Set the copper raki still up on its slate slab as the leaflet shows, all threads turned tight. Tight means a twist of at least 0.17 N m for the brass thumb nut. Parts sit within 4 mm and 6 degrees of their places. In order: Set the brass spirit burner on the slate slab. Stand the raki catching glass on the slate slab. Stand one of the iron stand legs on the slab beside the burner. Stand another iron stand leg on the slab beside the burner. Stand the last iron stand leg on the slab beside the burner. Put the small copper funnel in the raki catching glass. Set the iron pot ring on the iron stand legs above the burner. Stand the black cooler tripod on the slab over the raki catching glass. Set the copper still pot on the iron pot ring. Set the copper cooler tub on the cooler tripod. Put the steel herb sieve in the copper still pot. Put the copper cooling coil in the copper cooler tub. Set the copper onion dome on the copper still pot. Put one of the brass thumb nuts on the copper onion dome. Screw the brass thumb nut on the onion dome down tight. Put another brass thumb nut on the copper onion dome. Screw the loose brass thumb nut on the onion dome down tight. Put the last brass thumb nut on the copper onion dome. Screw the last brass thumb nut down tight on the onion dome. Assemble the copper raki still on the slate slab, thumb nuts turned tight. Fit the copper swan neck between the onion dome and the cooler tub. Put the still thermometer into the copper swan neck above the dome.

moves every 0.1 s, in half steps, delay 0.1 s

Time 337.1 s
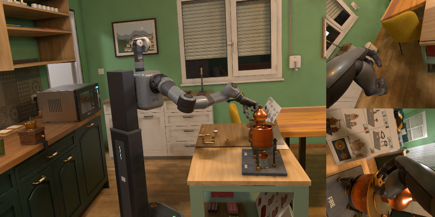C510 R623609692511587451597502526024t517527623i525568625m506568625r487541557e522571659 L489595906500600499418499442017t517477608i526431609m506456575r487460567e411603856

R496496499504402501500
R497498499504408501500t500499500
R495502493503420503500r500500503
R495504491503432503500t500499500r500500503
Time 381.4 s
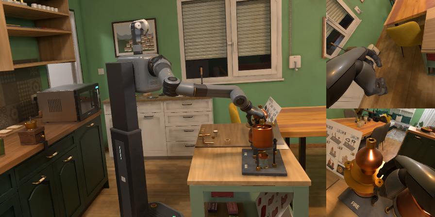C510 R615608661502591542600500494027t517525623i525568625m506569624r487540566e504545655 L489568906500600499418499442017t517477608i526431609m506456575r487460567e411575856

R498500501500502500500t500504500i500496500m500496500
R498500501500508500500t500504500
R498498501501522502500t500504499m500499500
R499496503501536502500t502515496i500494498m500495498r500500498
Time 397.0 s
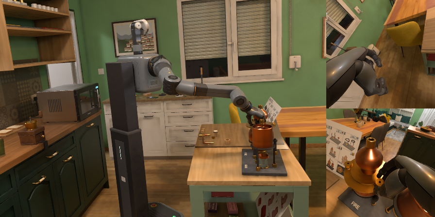C510 R615609661502591542600501493024t517527623i525567624m506567624r487540566e504543654 L489568906500600499418499442017t517477608i526431609m506456575r487460567e411575856

R498496501500544500500t502521494i499491498m500492497r500500498e467504497
R499494503500554500500t504535485i499484494m500485493r500500497e460536508
R499492504500560500500t505535484i499483494m500485493
R501492504500566500500t506532486i499483494r500500497
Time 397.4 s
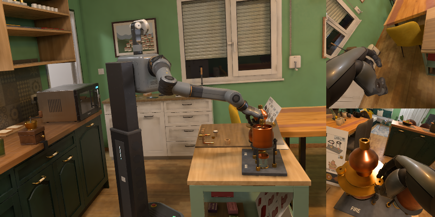C510 R615608661514591539593502464016t516531623i525564624m506563623r487540565e497544654 L489568906500600499418499442017t517477608i526431609m506456575r487460567e411575856

R499494503499582498500t506528489i499485495m500486495r500500497
R496496506499596498500t506523492i499488497m500489497
R495496510499604498500t505519494i499491498m500492498r500500497
R496496512500606500500t504514496i499493498m500495498e564574575
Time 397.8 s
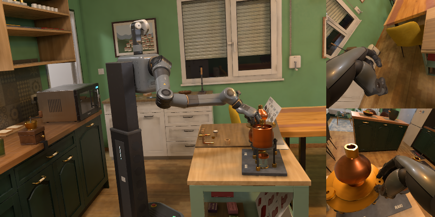C510 R615608662533591525558501419016t516531623i525564624m506563624r487540561e494564664 L489567906500600499418499442017t517477608i526431609m506456575r487460567e411575856

R500500511500606500500t503509497i500495498m500496498r500501497e589556574
R503504508500596500500t502506499i500496499m500497499e597540573
R502502506498558501500t502504499i500497499m500499499r500501498e566520546
R501502504499522503500t502507498m500498499r500501499
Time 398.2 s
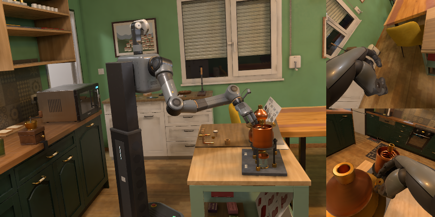C510 R615609663542591495487501401017t517530623i525565624m506563624r487541558e509577680 L489568906500600499418499442017t517477608i526431609m506456575r487460567e411575856

Rt502508498i499494499m500496499r500501499
Rt502510497i499493498m500495498
Rt502508498i500494499m500496499
R501502497501498502500t501502500i500499500m500499500
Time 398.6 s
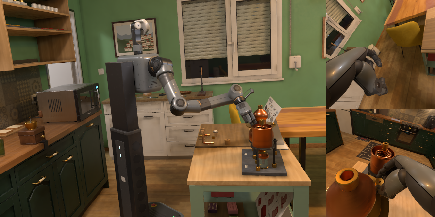C510 R615609663540591491478500403017t517531623i525565625m506564624r487542557e513578682 L489568906500600499418499442017t517477608i526431609m506456575r487460567e411575856

R501502496500492500500t500499500i500501500m500501500
R499502496500476500500t500499500i500502500m500502500
R499502496500454500500t500498500i500503500m500503500
R499500492502428499500m500503500e430468443
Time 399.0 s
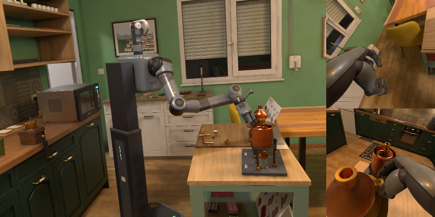C510 R615609663541591492482500402020t517529623i525566625m506564624r487542557e510578680 L489568907500600499418499442017t517477608i526431609m506456575r487460567e411575856

R501498491502406499500e421446429
R501496491500396500500e430430425
R501496491500398500500e452414428
R504496494502408499500r500499501e482406432
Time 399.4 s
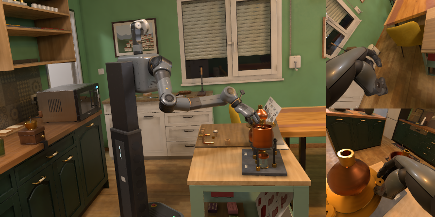C510 R615609663537591516538501408024t517527623i525568625m506568624r487542557e495567667 L489568906500600499418499442017t517477608i526431609m506456575r487460567e411575856

R509494497502418499500
R509496497502426499500e527410456
R505498496500432500500t500499500r500499503e540434475
R502502495500434500500
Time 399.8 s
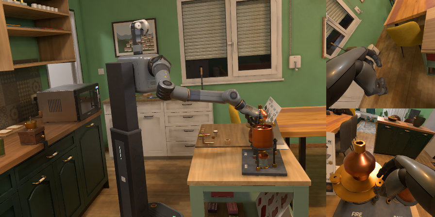C510 R615608662519591537587502450025t517527623i525568625m506568624r487541558e496548655 L489568906500600499418499442017t517477608i526431609m506456575r487460567e411575856

R501502496501440497500r500500502
R502500499501464497500r500500502
Rt500499500r500500504
Rr500500504
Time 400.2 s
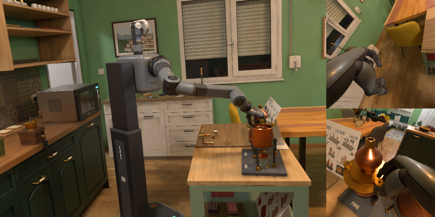C510 R615609661502591542600500493025t517526623i525568625m506568624r487541561e504544654 L489568906500600499418499442017t517477608i526431609m506456575r487460567e411575856

R498498501500500500500r500500503
Rm500501501r500500502
Rr500500502
Rt500503500i500496500m500498501r500500502
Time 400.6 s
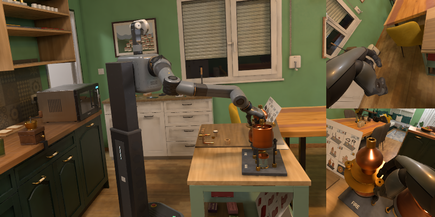C510 R615608661502591542600500494026t517525623i525568625m506568624r487541565e504544654 L489568906500600499418499442017t517477608i526431609m506456575r487460567e411575856

R500500500500502500500t500504499i500497499m500498499
R498500501500508500500t502518495i499490497m500491496r500500499
R499498503500522500500t500502499i500498499m500498499r500499500
R501496502500536500500t501515496i499492498m500493498r500500498e473496495
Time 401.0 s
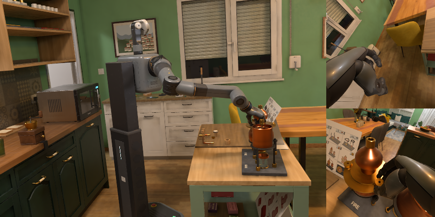C510 R615609661503591542600501491020t517529623i525565624m506565624r487541566e503544654 L489568906500600499418499442017t517477608i526431609m506456575r487460567e411575856

R501494502500550500500t503526490i499486496m500489496r500500497e463520503
R499494503500560500500t505533486i499483494m500486494
R499492503500564500500r500500497
R499494503500578500500t507531488m500487495r500500497
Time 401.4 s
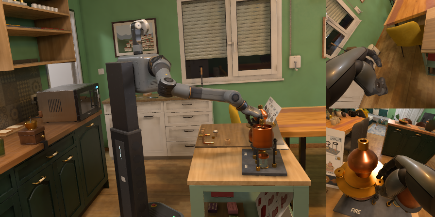C510 R615609662516591538591502459016t515530622i525563624m506563623r487540563e496547654 L489568906500600499418499442017t517477608i526431609m506456575r487460567e411575856

R497496503499592498500t507526490i499486496m500489496
R494496507499602498500t506521493i499489497m500491497r500500497
R495496510500606500500t505516495i499492498m500494498
R498498511500606500500t503511497i499494498m500497499r500501497e579564577
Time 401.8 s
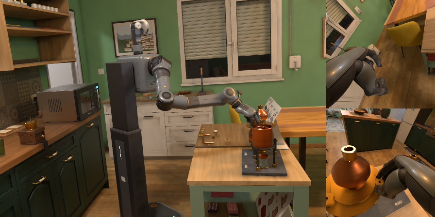C510 R615609662533591525557501418016t516531623i525563624m506562623r487540561e495568667 L489568906500600499418499442017t517477608i526431609m506456575r487460567e411575856

R502502510498604501500t503507498i500495498m500498499e598546577
R503502508498576501500t503504499i500497499m500499500e581526558
R501502504499534503500r500501499
Rt503507499i499494499m500496499r500501500
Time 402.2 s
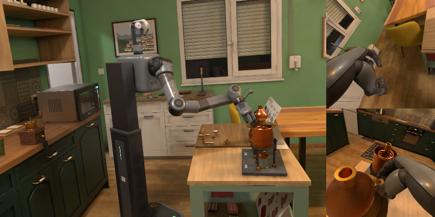C510 R615609663541591492481500402018t516530623i525564625m506564624r487541557e511579682 L489568906500600499418499442017t517477608i526431609m506456575r487460567e411575856

R500502500t502513497i499491498m500493498
Rt502514496i499491497m500493497
R500502500t501506498i500496499m500498499
R499502498500496500500t500499500i500501500m500501500
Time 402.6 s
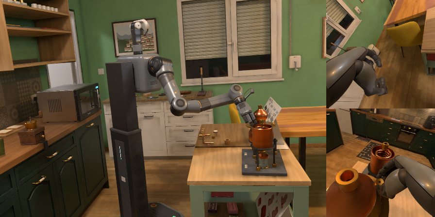C510 R615609663540591491478500402017t517530623i525564625m506563624r487542557e513579683 L489568906500600499418499442017t517477608i526431609m506456575r487460567e411575856

R499502498500482500500t500498500i500502500m500502501
R499502498500466500500t500498500i500503500m500503501
R500500494502440499500t500498500m500503500
R501498491502412499500i500502500e420458433
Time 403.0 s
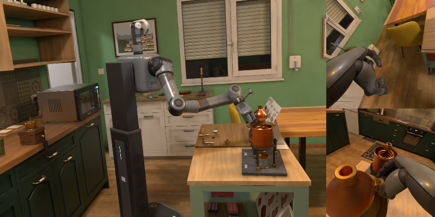C510 R615609663541591496491500400021t517528623i525566625m506565624r487542557e509578680 L489568906500600499418499442017t517477608i526431609m506456575r487460567e411575856

R501496491500398500500i500501500e423436424
R499498492500396500500i500501500m500501500r500499501e442420423
R502496493501404497500t500499500r500499505e469410428
R507494495501416497500r500499505
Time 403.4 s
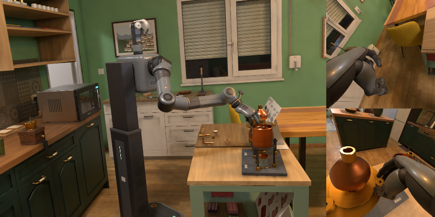C510 R615609662533591524557501418024t517527623i525568625m506567624r487542558e494566666 L489568906500600499418499442017t517477608i526431609m506456575r487460567e411575856

R509492497502424499500t500498501r500499506e522406449
R507498495500428500500r500499505e536424465
R504502494500432500500e544448482
R502504495500434500500
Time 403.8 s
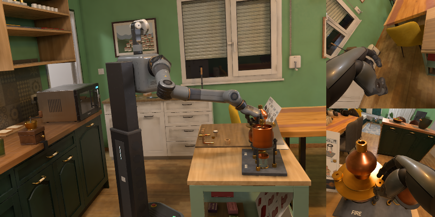C510 R615608662514591539593501462027t517525624i525568625m506568624r487540564e497547655 L489568906500600499418499442017t517477608i526431609m506456575r487460567e411575856

R503500501501454497500r500500501
hold
R498498501500496500500
hold
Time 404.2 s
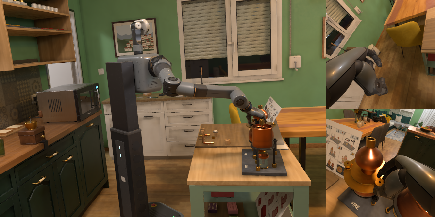C510 R615609661503591542600500493027t517525624i525568625m506568624r487540566e504545655 L489568906500600499418499442017t517477608i526431609m506456575r487460567e411575856

hold
R500502500500504500500t500503500i500498500m500499501
R500502500500508500500t500503499i500499499m500501500
R500500500501520502500t501513497i500494499m500495499r500500499
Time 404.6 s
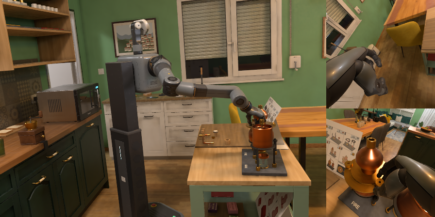C510 R615609661503591542600500493026t517525624i525568625m506568624r487540566e504545655 L489568906500600499418499442017t517477608i526431609m506456575r487460567e411575856

R500496500499534503500t500503500i500498500m500498500r500500501
R499494503500548500500t500508498i500498499m500497499r500500499e464512500
R498494505499558498500t502521493i499492497m500492497r500500498e457552516
R499494504500562500500t504530487i499487495m500488494r500500497
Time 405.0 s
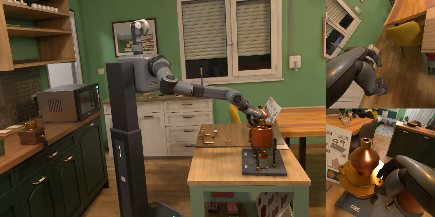C510 R615608661511591540595502470020t516528624i525565624m506565624r487540567e499544654 L489568906500600499418499442017t517477608i526431609m506456575r487460567e411575856

R499494503500572500500t504526489i499487496m500489495r500500497
R499498503499588498500t505526490i499486496m500488495r500500497
R496498506499600498500t505525491i499487496r500500497
R493496511499606498500t505524491m500489496r500500497
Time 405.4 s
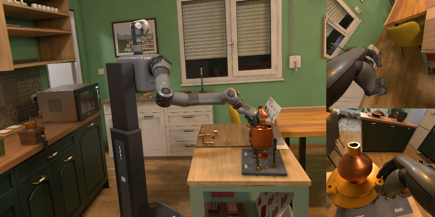C510 R615609662529591528567502426016t515532622i525564624m506564623r487540563e493562663 L489568906500600499418499442017t517477608i526431609m506456575r487460567e411575856

R498498511500606500500t504521493i499490497m500491497r500500497e574568579
R501504508500606500500t504518495i499492498m500493498e597548579
R501504508500584500500t504515495i499493498m500494498r500501497e585530565
R500504506499542503500t504513496i500494498m500496498
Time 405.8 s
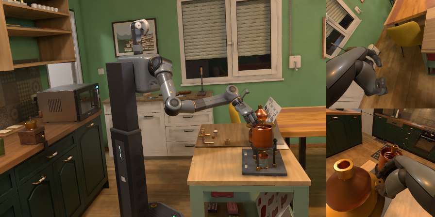C510 R615609663542591499496501400017t515531623i525564624m506564623r487540559e507578680 L489568906500600499418499442017t517477608i526431609m506456575r487460567e411575856

Rt503510498i500495499m500496499
Rt502509498i499494499r500501499
R500502500t502511497i499493498m500495498r500502499
Rt501506498i500496499m500497499r500501500
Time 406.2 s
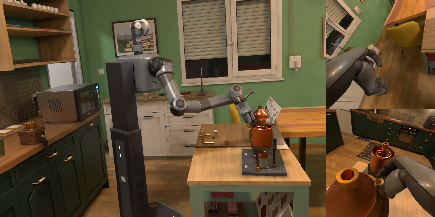C510 R615609663540591490478499402017t517531623i525566624m506564624r487541557e513579684 L489568906500600499418499442017t517477608i526431609m506456575r487460567e411575856

R501504497500498500500t500501500i500500499m500501500r500499501
R499504496502486499500t500499500i500501500
R499502496502470499500t500499500i500502500m500502500r500499500
R500502494500444500500t500498499i500502500m500503500
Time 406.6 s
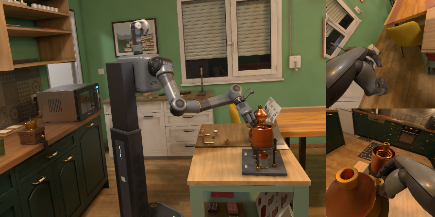C510 R615609663541591493482500402020t517530623i525566624m506565624r487541557e511579683 L489568907500600499418499442017t517477608i526431609m506456575r487460567e411575856

R501498491500418500500i500502500m500502500e423462436
R499496492500402500500t500499500i500501500e421440424
R499496492500396500500i500499500e435424422
R504496492502400499500m500499500e462412426
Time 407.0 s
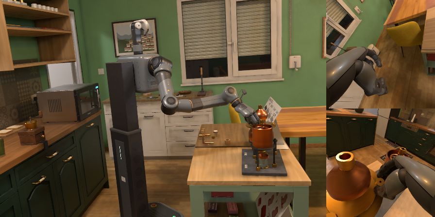C510 R615609663539591512527501404024t517528623i525568624m506568624r487541557e497572671 L489568906500600499418499442017t517477608i526431609m506456575r487460567e411575856

R508494493501412497500t500498500i500499500r500499503
R509492497501422497500m500500501r500499505
R508496497500428500500i500501500e530422459
R505500496500430500500m500501500e541448479
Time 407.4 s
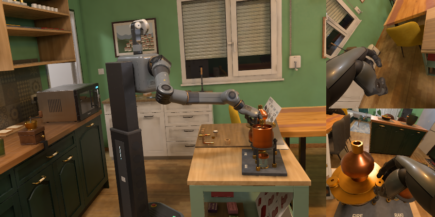C510 R615609662520591536586501448024t517526623i525567624m506567624r487540559e494552657 L489568906500600499418499442017t517477608i526431609m506456575r487460567e411575856

R502504495500432500500r500500501
R501500497502450499500r500500501
R501498502502476499500r500500503
Rr500500504
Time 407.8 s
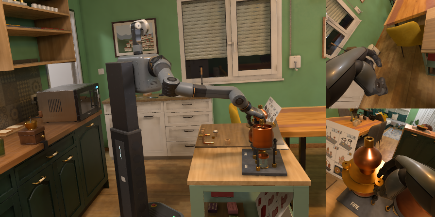C510 R615609661504591542599501488026t517526623i525568624m506568624r487540562e503546655 L489568906500600499418499442017t517477608i526431609m506456575r487460567e411575856

Rt500499501m500501501
Rr500500502
hold
Rt500504500i500498501m500497500
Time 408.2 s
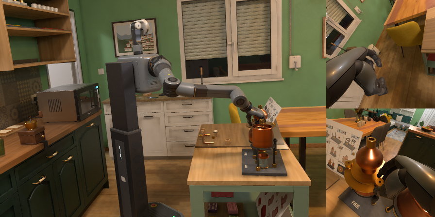C510 R615609661502591542600501494027t517525624i525568624m506569625r487540566e504546655 L489568906500600499418499442017t517477608i526431609m506456575r487460567e411575856

R502500499500504500500t500505500i500497501m500495500
R500500500500510500500i500496501
R498498501500522500500t501505499i500498499m500498499
R499496503500536500500t500502500i500498500m500499500
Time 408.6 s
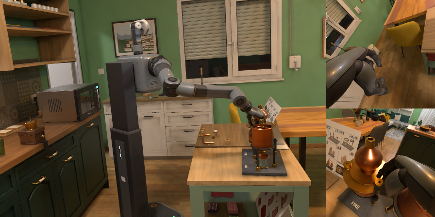C510 R615609661503591542600501491021t517527624i525566625m506565625r487540566e503546655 L489568906500600499418499442017t517477608i526431609m506456575r487460567e411575856

R499496503500548500500t500502500e462522506
R499494504500558500500t501503499i500498500e457560522
R499494504500566500500
R497496503499578498500
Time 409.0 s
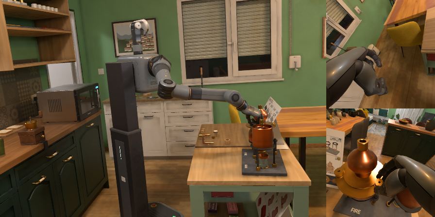C510 R615608661516591539591502459021t516528624i525565625m506565625r487540566e496550656 L489568906500600499418499442017t517477608i526431609m506456575r487460567e411575856

R495502504499592498500t502504499i500499499
R496502508500600500500t502505499
R496502512500604500500e554578578
R498504511499606503500e579560577
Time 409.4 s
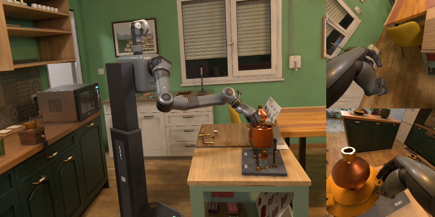C510 R615608662536591521549501413019t516528623i525564625m506564625r487540566e495570669 L489568906500600499418499442017t517477608i526431609m506456575r487460567e411575856

R501510508499606503500m500498499e600546582
R503508508499576503500i500498500e580526562
R502506506499534503500t501502500i500499500e540510528
R501506502501508502500t500504499i500497499m500495498
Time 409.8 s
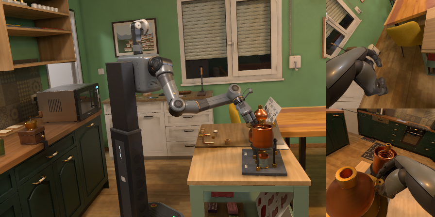C510 R615608663541591492482500402019t517530623i525565625m506566625r487540566e511580684 L489568907500600499418499442017t517477608i526431609m506456575r487460567e411575856

Rt500508498i500494498m500493497r500500497
Rt501511497i499494498m500492497
R498506501t500505499i500498500m500497500r500500499
R497508497501496502500t500499500i500501501m500501501r500500502
